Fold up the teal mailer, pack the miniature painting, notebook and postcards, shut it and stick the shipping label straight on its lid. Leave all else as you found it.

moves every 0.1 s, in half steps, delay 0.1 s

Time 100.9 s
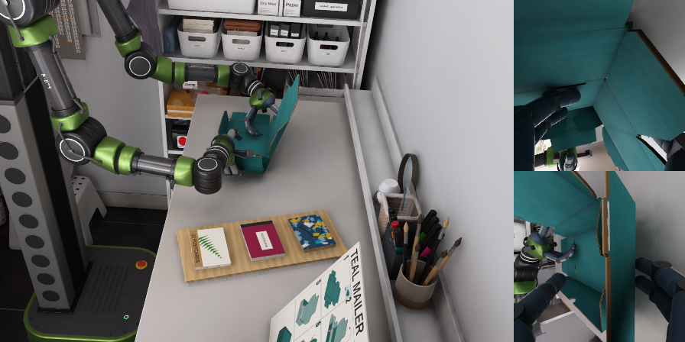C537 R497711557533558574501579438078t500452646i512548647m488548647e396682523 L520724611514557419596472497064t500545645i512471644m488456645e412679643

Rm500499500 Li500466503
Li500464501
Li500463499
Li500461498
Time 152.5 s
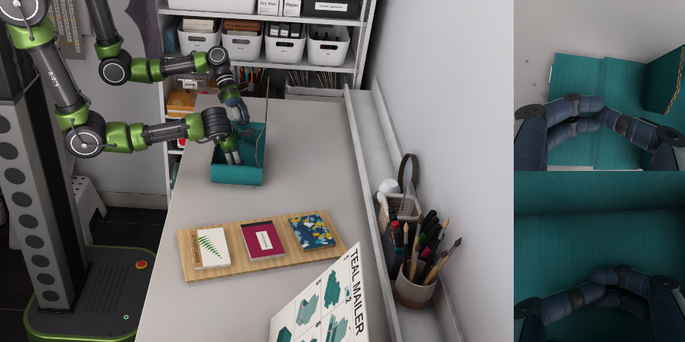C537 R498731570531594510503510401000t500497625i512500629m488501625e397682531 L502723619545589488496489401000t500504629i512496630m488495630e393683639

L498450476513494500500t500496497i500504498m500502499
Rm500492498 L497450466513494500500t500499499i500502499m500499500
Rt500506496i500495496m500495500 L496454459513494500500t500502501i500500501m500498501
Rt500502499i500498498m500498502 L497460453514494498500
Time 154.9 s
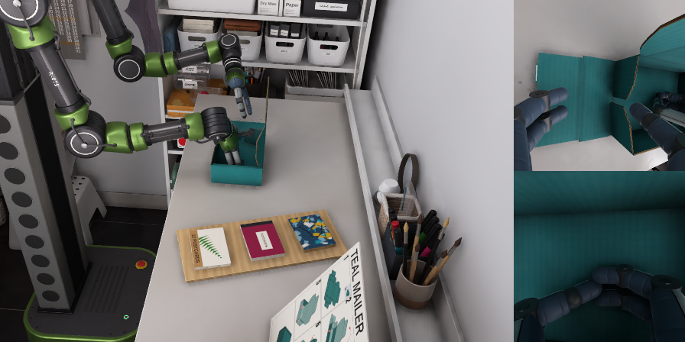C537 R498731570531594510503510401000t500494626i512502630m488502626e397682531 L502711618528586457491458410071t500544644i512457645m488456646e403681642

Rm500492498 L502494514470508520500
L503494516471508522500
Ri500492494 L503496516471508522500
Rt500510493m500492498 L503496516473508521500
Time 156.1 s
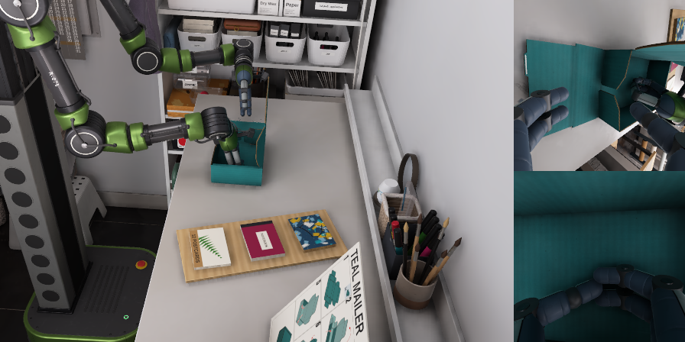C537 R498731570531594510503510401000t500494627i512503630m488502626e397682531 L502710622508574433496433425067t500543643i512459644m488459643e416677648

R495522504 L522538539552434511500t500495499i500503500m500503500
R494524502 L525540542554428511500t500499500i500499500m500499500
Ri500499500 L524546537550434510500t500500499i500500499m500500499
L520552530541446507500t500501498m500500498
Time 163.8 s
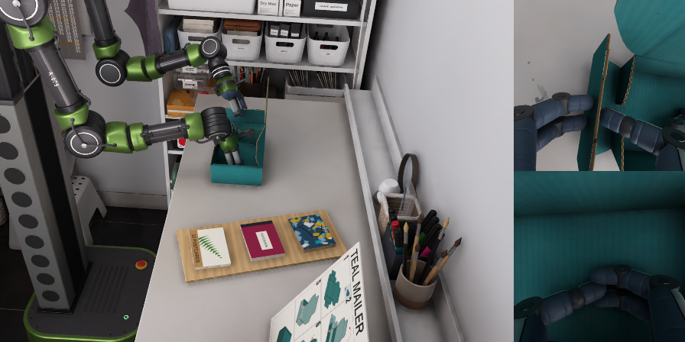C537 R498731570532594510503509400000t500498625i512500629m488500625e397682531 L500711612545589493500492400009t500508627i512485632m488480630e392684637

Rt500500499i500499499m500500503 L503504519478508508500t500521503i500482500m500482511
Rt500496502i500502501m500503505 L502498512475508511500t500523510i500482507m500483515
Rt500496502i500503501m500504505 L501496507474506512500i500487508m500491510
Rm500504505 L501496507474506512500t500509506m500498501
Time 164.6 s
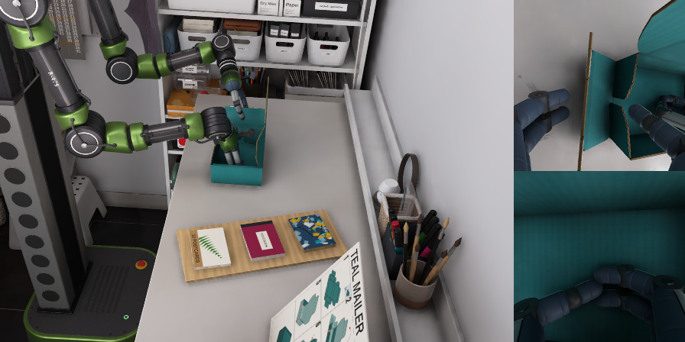C537 R498731570531594510503510401000t500494627i512504630m488502625e397682531 L500712616533587464494464407067t500542642i512459643m488458644e399683640

Rt500498501 L502496512470508517500t500501501
L505496515470508520500
L503496516468510522500
Rt500504498i500495497m500500503 L504496517468510522500
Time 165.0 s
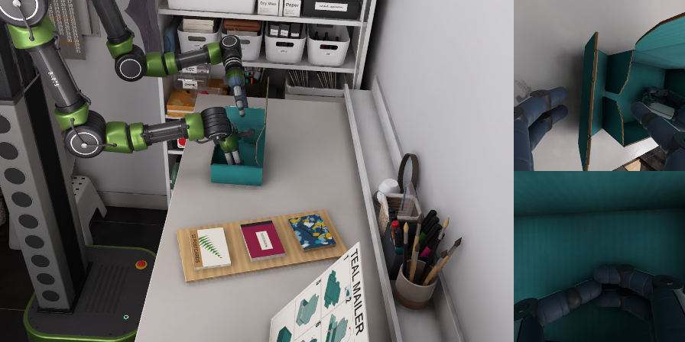C537 R498731570531594510503510401000t500493627i512503631m488502625e397682531 L500711617522582448494448415072t500545645i512456646m488456646e405681643

Rt500510493i500491494m500495500 L503496516472508519500
Rt500513491i500489493m500493499 L502498512480506514500
Rm500492499
Rt500510494i500492494
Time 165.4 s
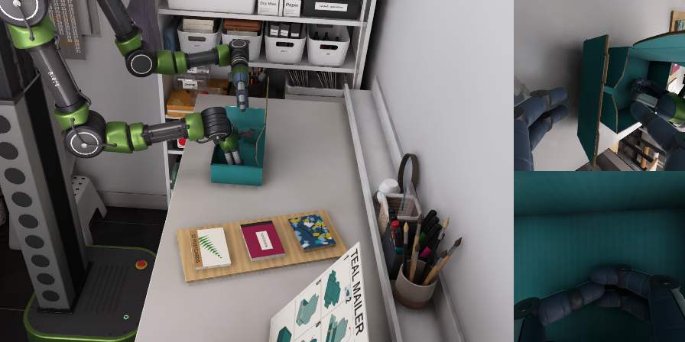C537 R498731570531594510502509400000t500497625i512500629m488501625e397682531 L500710619510574434497433425072t500545645i512456646m488456646e412679647

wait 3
Rt500507495i500493495m500494500
Rt500504497i500496497m500497501 L501502502
Rt500499500i500499499m500500503
Rt500496502i500502501m500503505
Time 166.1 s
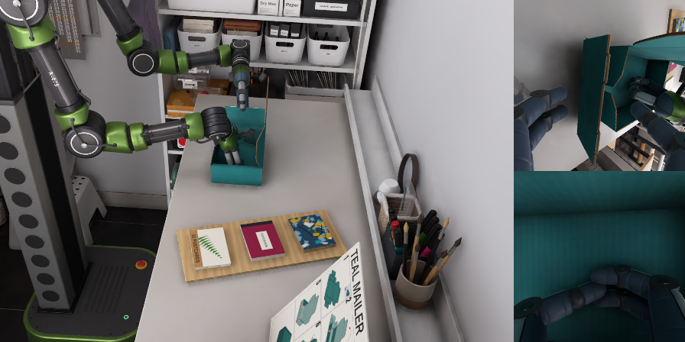C537 R498731570531594510503509400000t500497625i512501629m488501625e397682531 L500710620509573433497432426072t500545645i512456646m488456646e413678647

Rt500496502i500503501m500504505
hold
Rt500497502m500504505
L502506499
L499530490497500500500
L499556477493500501500
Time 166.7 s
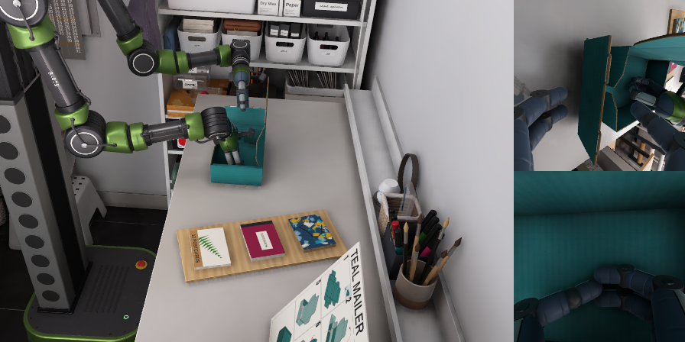C537 R498731570531594510503510400000t500494626i512504630m488502625e397682531 L500710620509573433497432426072t500545645i512456646m488456646e413678647

Ri500499500 L497556463
L498538452t500503500i500497500m500497500
Rt500501500i500497499m500502505 L496510449499500496500
Rt500507496i500493496m500497502 L494490450498500491500
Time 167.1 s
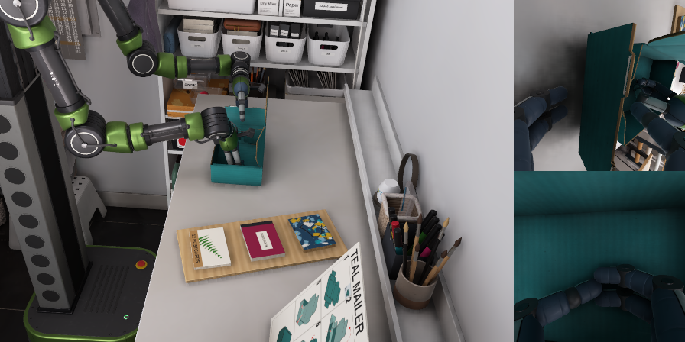C537 R498731570531594510503510400000t500493627i512504630m488502625e397682531 L500718614508571430497430429073t500546645i512455647m488456647e413678646

Rt500513491i500489493m500493499 L489470457498500486500
Ri500490493m500492499 L490458464497500479500
Rt500510493 L487452466492502475500
L488454468484504475500
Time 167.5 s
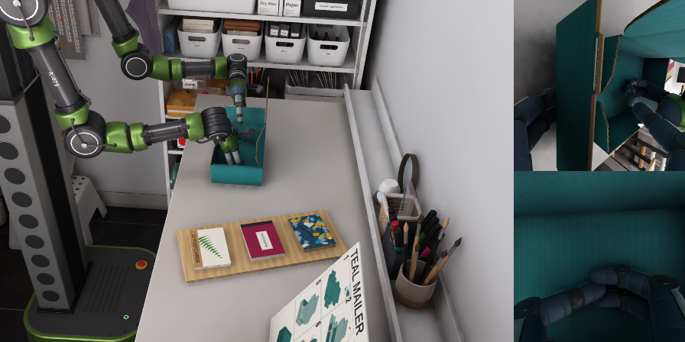C537 R498731570531594510502509400000t500497625i512500629m488501625e397682531 L499715606514570430492430429078t500548645i512452646m488453646e408680643

Rt500509494 L492458475469502482500i500502500
L497466484458498491500t500496498i500501500m500501500
Rt500510494m500492499 L503480497456488498500t500494496m500501500
Rt500506496i500494496m500495501 L505492506463482503500t500493494m500501500
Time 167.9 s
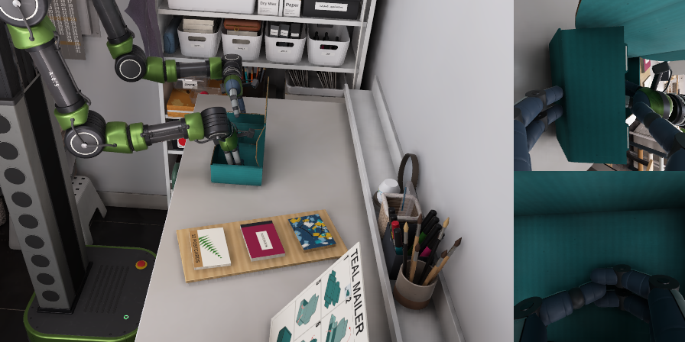C537 R498731570531594510503509400000t500498625i512500629m488501625e397682531 L497707601521557420483422440079t500547645i512451646m488450646e405681642

Rt500502498i500498498m500498502 L505502509473486502500t500494501i500505500m500506500
Rt500498501i500501500m500501504 L505506506483494501500
Rt500496502i500503501m500504505 L504510502489500499500t500497501i500505500m500508500
Rt500496502 L506512500493502498500m500507501
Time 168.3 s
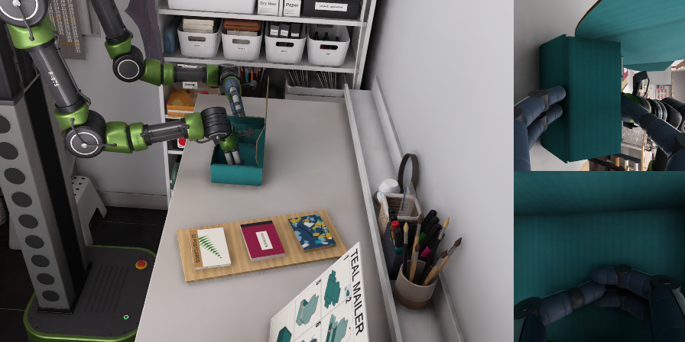C537 R498731570532594510503509400000t500496626i512502629m488501625e397682531 L498706602527542413488412454070t500539643i512454646m488450646e403682642

L504512499494502500500t500498497i500503500
L504512499496502498500t500498497i500503500m500505500
L503512497497502500500m500504500
Rm500504505 L503512497t500499498i500502500m500504500
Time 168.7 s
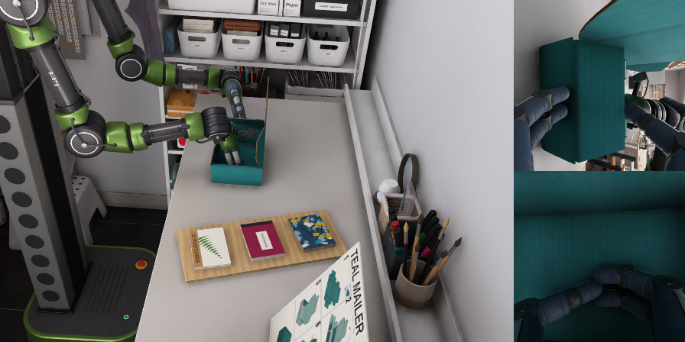C537 R498731570531594510503510401000t500494626i512504630m488502625e397682531 L499707603526538411487410458062t500536641i512458646m488456646e405681643

Ri500499500 L503512495t500498498i500503500m500504500
L503512495t500497498i500503500m500504500
L503512495t500497498i500504499m500504500
L502510496t500497498m500503500
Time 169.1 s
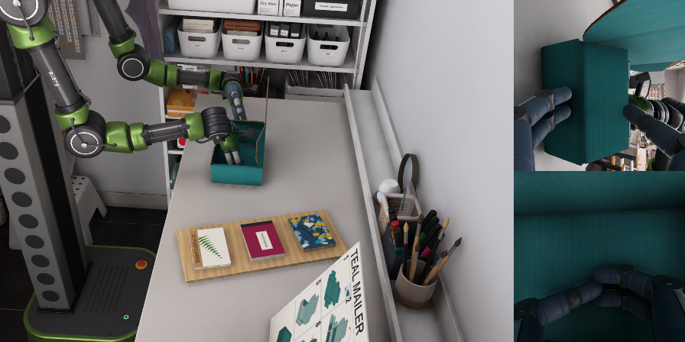C537 R498731570531594510503510401000t500494627i512503630m488502625e397682531 L499709602526538411487410458056t500534638i512461646m488460646e406681643

Rt500498501 L502508496t500497498i500503499m500503500
Lt500497498i500503499m500504500
Lt500497498i500504499m500504500
Rt500502499i500497498m500501504 Lt500497498i500504498m500504499
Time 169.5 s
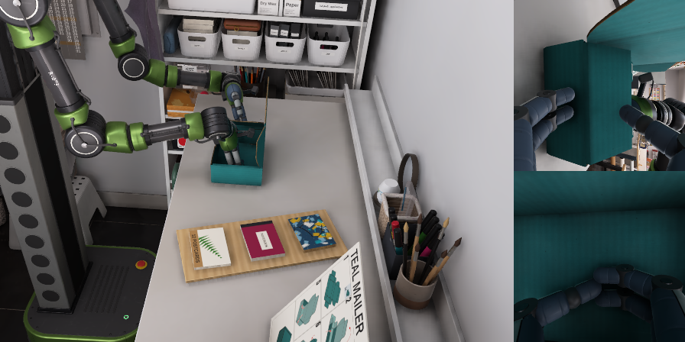C537 R498731570531594510503510400000t500493627i512503630m488502625e397682531 L499710602526538411487410458048t500529636i512465645m488463645e407681643

Rt500508495i500493495m500496501 Lt500497498i500503498m500505499
Rt500513491i500489493m500492499 Lt500497498i500503498m500506498
Rt500512492 Lt500497498i500502498
Rm500492499 Lt500507496i500497491m500502490
L502500499i500495492m500504484
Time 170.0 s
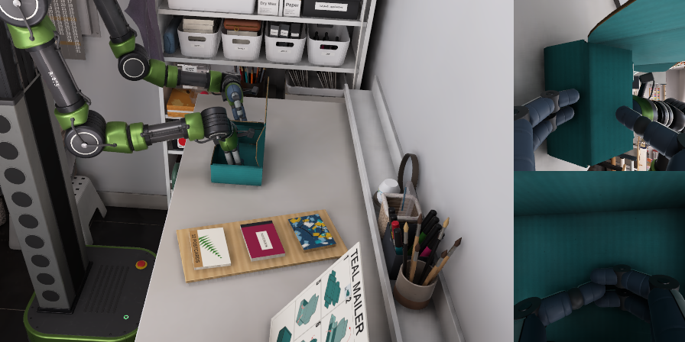C537 R498731570531594510503509400000t500497625i512500628m488501625e397682531 L499710602526538411487410458042t500525633i512470642m488464644e407681643

L500500506i500496493m500502484
Rt500510494m500492499 L502500512i500500494m500501488
Rt500509495i500493495m500494500 L501500510i500501496
Rt500505497i500496497m500497501 Lm500500501
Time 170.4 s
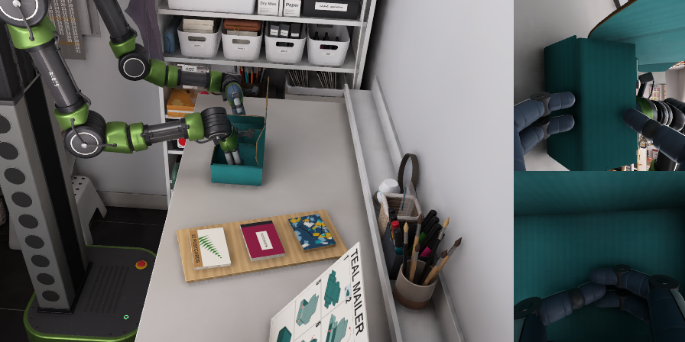C537 R498731570531594510502509400000t500497625i512500628m488500625e397682531 L500710603526538411487410458049t500533629i512467633m488468627e407680643

Rt500501499i500499499m500500503 Lm500500505
Rt500497502i500502501m500503505 Lm500500506
Rt500496502i500503501m500504505
Rt500496502
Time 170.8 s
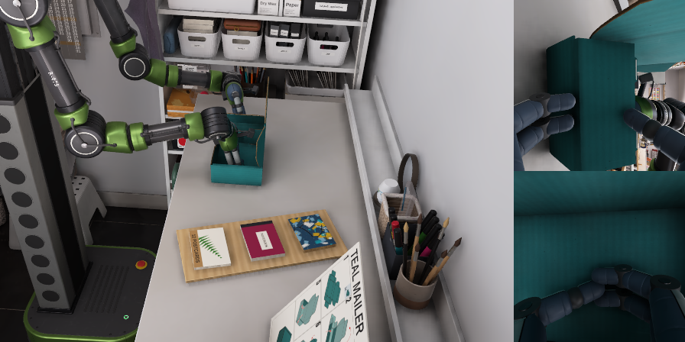C537 R498731570531594510503509400000t500496626i512502629m488501625e397682531 L500710603525538411487410458049t500533629i512468631m488467629e407680643

hold
Rm500504505 Lm500501501
hold
hold
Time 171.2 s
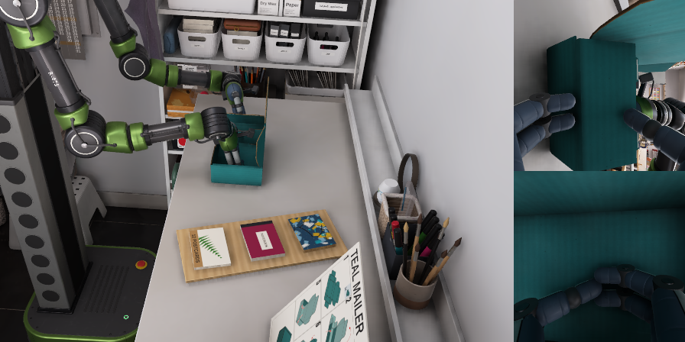C537 R498731570531594510503510401000t500493627i512504630m488502625e397682531 L500710604525538411487410458048t500533629i512468631m488468631e407680643

Rt500503498i500496498m500500503
Rt500509494i500491495m500496501
Rt500513491i500489493m500492499 L500502497
hold
Rt500510493
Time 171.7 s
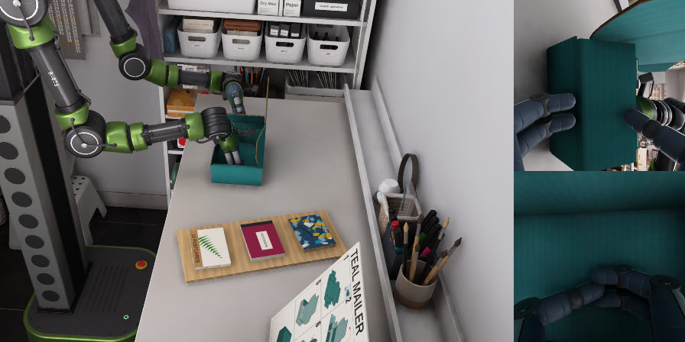C537 R498731570531594510503509400000t500497625i512501629m488501625e397682531 L500710603525538411487410458048t500533629i512468631m488468631e407680643

Rt500509494
Rm500493499
Rt500510494m500492499 L502500499503500500500
Rt500507496i500494496m500495500 L501506486524494500500
Rt500503498i500497498m500498502 L504516471554488501500
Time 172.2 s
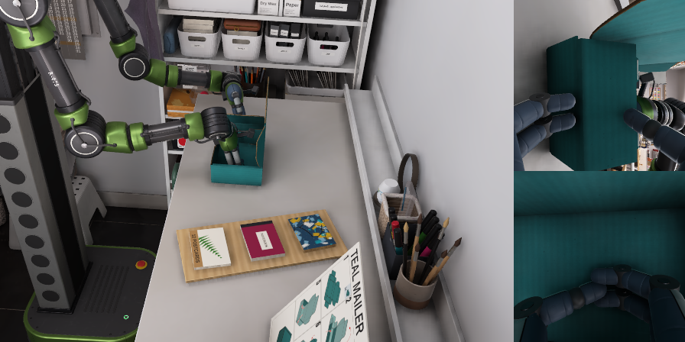C537 R498731570531594510503509400000t500498625i512501629m488501625e397682531 L500710603525539411487411457048t500533629i512468631m488468631e407680643

Rt500499501i500500499m500501504 L505522459575484502500
Rt500495502i500503501m500504505 L505524459581482499500
L505524469566484497500m500499500
Rt500496502 L506526482544488494500
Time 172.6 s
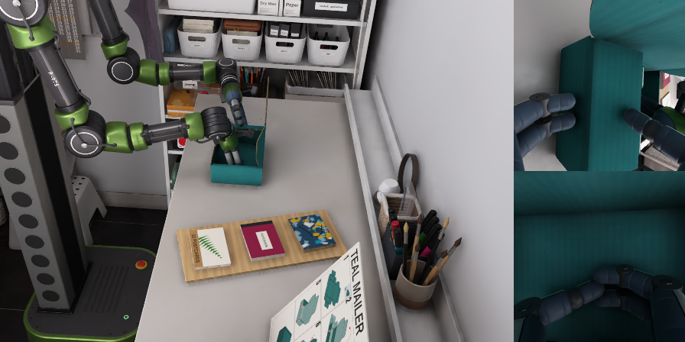C537 R498731570532594510503509400000t500495626i512503630m488502625e397682531 L500715597532571438493436423049t500533629i512468631m488468631e399682640

L508530491527494495500m500501500
L510532497520496496500
L511530501522498495500
Ri500499500m500504505 L513524502526498491500m500502500
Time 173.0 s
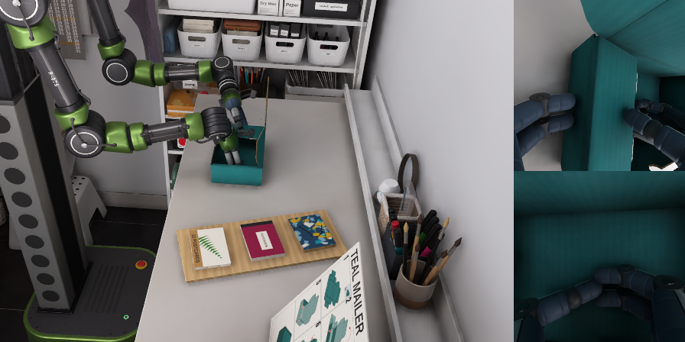C537 R498731570532594510503510401000t500494627i512504630m488502625e397682531 L502720596537581453494452413049t500534629i512468631m488467631e396683638

L515520505533498490500t500499501
L514518507541496489500
L515514508545496488500
L516512510548498488500t500499500
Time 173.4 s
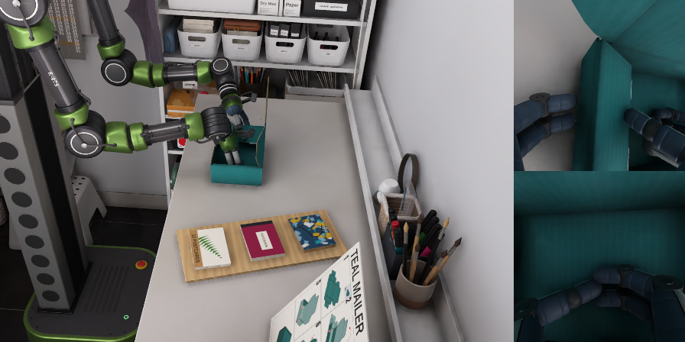C537 R498731570532594510503510401000t500494627i512503630m488502625e397682531 L504723597542586471493471404048t500533630i512468631m488468631e396683637

Ri500499500 L516510510551498488500
L516508510550500491500
L512506508537500494500
Rt500503498i500496497m500500503
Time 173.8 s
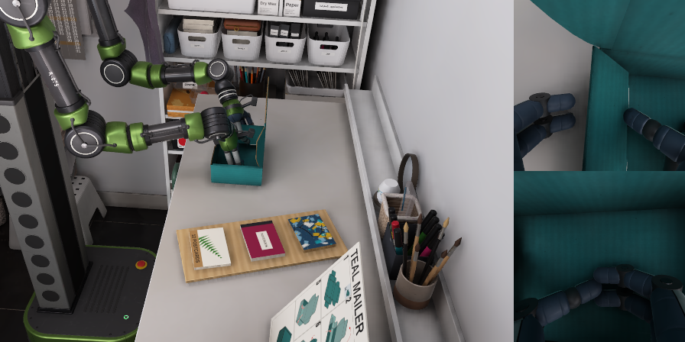C537 R498731570532594510503510401000t500493627i512503630m488502625e397682531 L507725599548588497493500400048t500533630i512468631m488468631e397683635

Rt500509494i500492494m500496501 L504502505507498499500
Rt500513491i500489493m500493499
Rm500493499
Rt500510493m500493499 Li500503500m500502500
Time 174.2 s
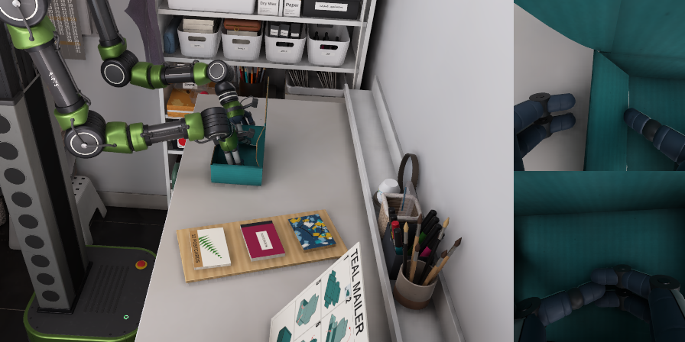C537 R498731570532594510503510400000t500497625i512500628m488500625e397682531 L507725600549587502493506400048t500533630i512468631m488468631e398683634

Rt500509494 L506502500496500498500t500499500i500505500m500504500
L508504501490500498500t500500499i500505500
Rt500510494m500493499 L513506502487498498500t500501500i500505500m500505500
Rt500507496i500494496m500495501 L513508502486498496500t500500501i500505500m500505500
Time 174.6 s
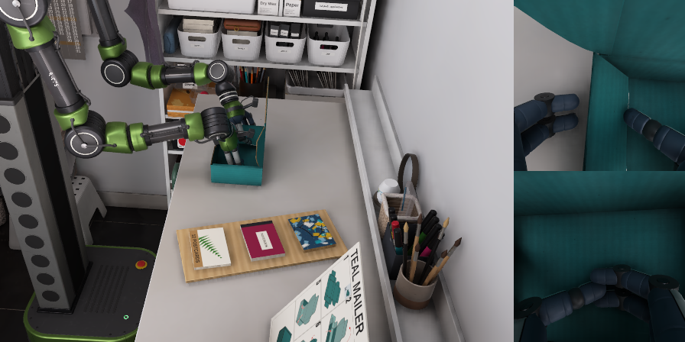C537 R498731570532594510503509400000t500498625i512500629m488500625e397682531 L508725600549587500493503400045t500534629i512472631m488472631e398683635

Rt500503498i500497498m500498502 L514508501489498496500t500500501i500505500m500505500
Rt500499501i500500499m500501504 L516508500492500494500t500499500i500505500m500505500
Rt500495502i500503501m500504505 L520508499496500493500i500505500m500505500
Rt500496502m500504505 L521508500501500492500i500505500m500505500
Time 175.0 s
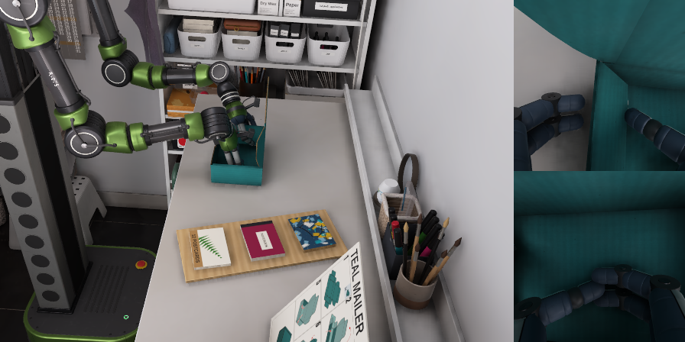C537 R498731570532594510503510400000t500496626i512502629m488501625e397682531 L510726599552585495494497400039t500534630i512478631m488478631e398683635

Rm500504505 L523506499505500490500i500505500m500505500
Rt500497502m500504505 L523508499507500489500i500505500m500505500
Li500505500m500505500
Rm500505505 L508504501i500505500m500505500
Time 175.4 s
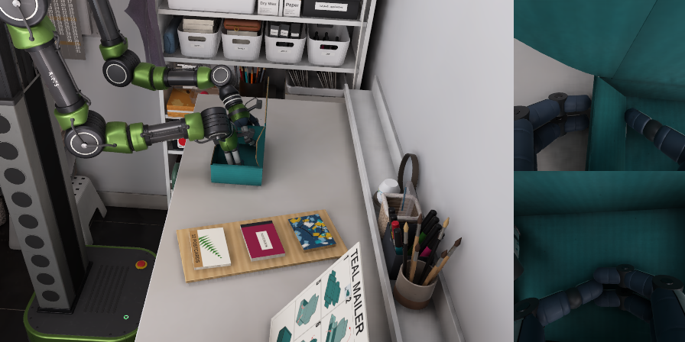C537 R498731570532594510503510401000t500494626i512503630m488501625e397682531 L514727599557582497494500400033t500534630i512484631m488483631e399682635

Li500505500m500505500
Lt500497499i500501499m500501499
Ri500499500 Lt500492497i500503497m500503497
Lt500487495i500506496m500506496
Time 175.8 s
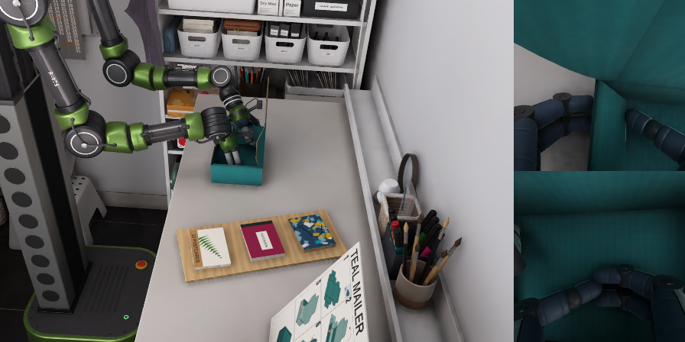C537 R498731570532594510503510401000t500494627i512504630m488502625e397682531 L514727599557582497494500400030t500534630i512486631m488486631e399682635

Rt500499500i500498499m500503505 L502504499t500487495i500508496m500508496
Rt500506496i500494496m500498502 L502504499502502499500t500489496i500509496m500509496
Rt500512492i500490493m500494499 L502506499503502497500m500509496
Rt500512492i500490493m500492499 L500508497503504497500i500509497
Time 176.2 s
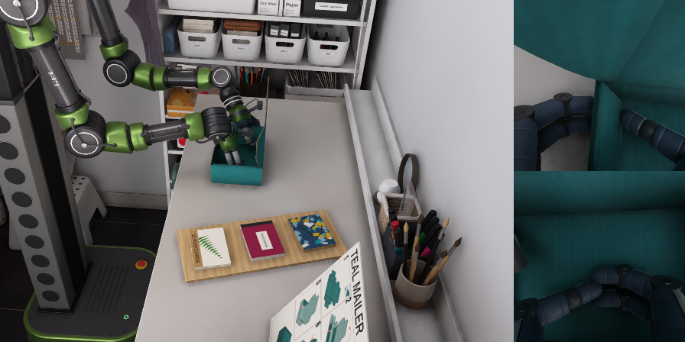C537 R498731570532594510503510400000t500495625i512501629m488502625e397682531 L515728600558582497494501400022t500527628i512488629m488488629e399682635

L500512497502504493500
Rt500509494 L499514496501502489500m500508497
L499518496501502486500t500492497
Rt500509494 L499520496503502485500
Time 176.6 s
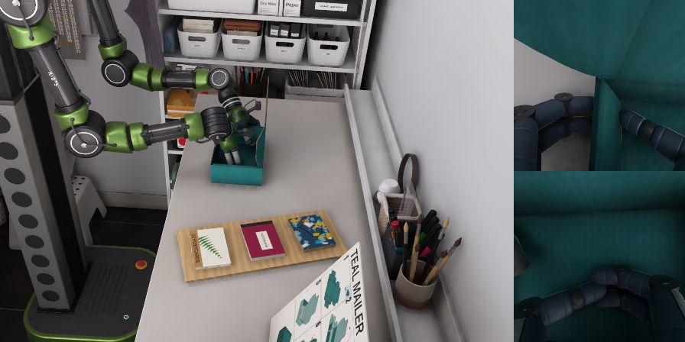C537 R498731570532594510503509400000t500498625i512500628m488501625e397682531 L515728600562578497493503400021t500527627i512488629m488489628e398683635

Rt500508494i500493495m500493499 L499524496504500486500
Rt500504497i500496497m500496501 L498526494507498486500
Rt500501500i500499499m500499503 L498530494510498487500t500493497i500508497
Rt500497502i500502501m500502504 L498534494510500484500
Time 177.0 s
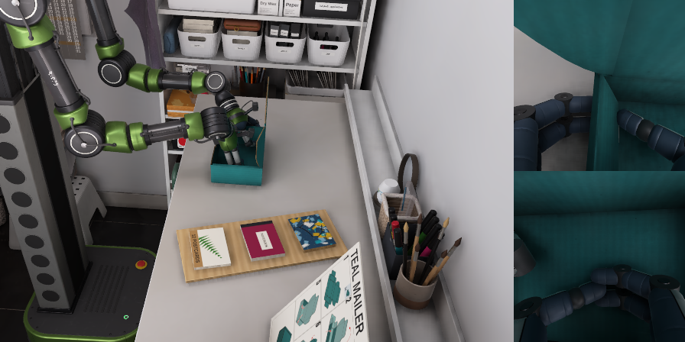C537 R498731570532594510503509400000t500497625i512501629m488501625e397682531 L515728600567574500494506400019t500524627i512488629m488489628e395683635

Rt500495503i500503502m500504505 L498538494509500482500
Rt500496502i500502501 L496540493509500479500
L496540493t500499500
L496540493
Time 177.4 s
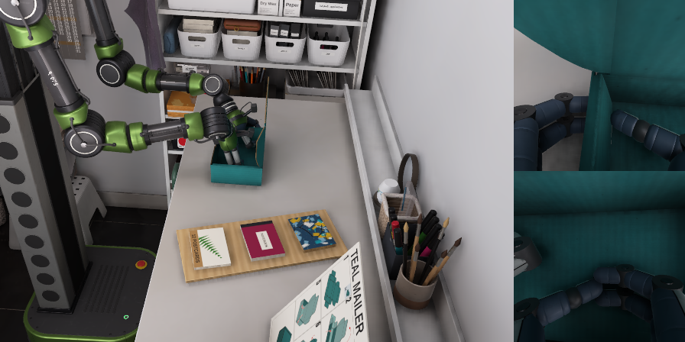C537 R498731570532594510503510401000t500494627i512504630m488502626e397682531 L515728600570571506496512401013t500519624i512488629m488490628e395683635

hold
hold
Ri500499500
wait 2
Li500507497m500505498
Rm500503505 Lt500501502i500502499m500501500
Rt500501500i500498499m500501504 Lt500502504i500495501m500493502
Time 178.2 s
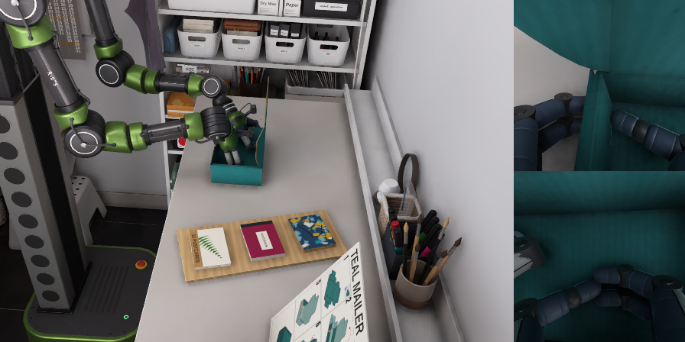C537 R498731570532594510503510401000t500493627i512503631m488502626e397682531 L515728600571570507497513401013t500519625i512488629m488490628e394683635

Rt500507496i500494496m500497502 Lt500502504i500492501m500491502
Rt500513491i500490493m500493499 Li500493501m500492502
Rt500513490i500490492m500493498 Lt500503503m500493503
Rt500511492i500491493m500493498 Lt500501502i500503499m500499502
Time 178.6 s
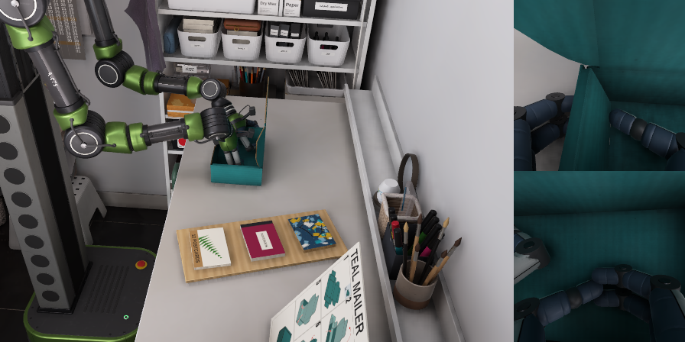C537 R498731570532594510503510401000t500496626i512501629m488500625e397682531 L515729598573568506496513401019t500518626i512480630m488483628e393683635

Rt500510493i500492494 Lt500497500i500507498m500504501
Rt500510494i500492495m500493499 Lt500493497i500511496m500507499
hold
L495528504499502496500t500494497i500509496m500508499
